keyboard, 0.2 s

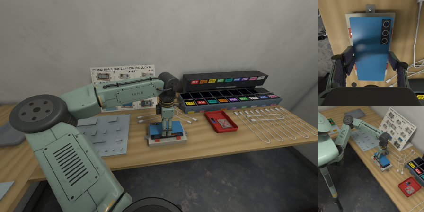R 31 441 391, -2 100 0, -12 0 99, 79. Base. Camera 519, 0 62 79, 100 0 0

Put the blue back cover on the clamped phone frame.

> d3 f12 x6
